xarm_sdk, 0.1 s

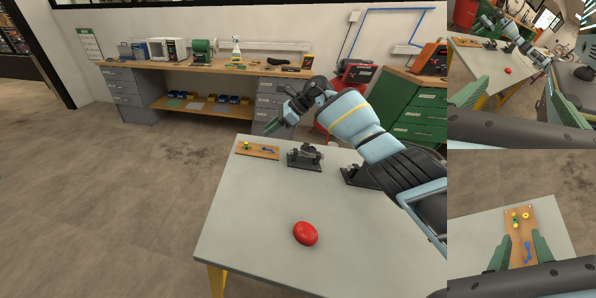R 715 -280 106, 27 56 -78, 90 -43 1, 36. L 341 234 314, 5 -97 -24, -91 -14 38, 110. Base. Camera 213 -15 432, 78 -14 -61, -18 -98 0
right.set_servo_cartesian([715.4, -279.9, 106.2, 179.6, -38.5, 64.6])
right.set_gripper_position(276)
left.set_servo_cartesian([341.1, 233.6, 314.2, 121.6, -63.1, -25.7])
left.set_gripper_position(850)
base.move(0.0, 0.0, 0.0)

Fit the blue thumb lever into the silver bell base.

right.set_servo_cartesian([721.8, -279.1, 76.9, 180.4, -37.4, 62.3])
left.set_servo_cartesian([340.6, 233.1, 314.5, 121.6, -63.2, -25.7])
base.move(0.0, 0.1, 0.0)
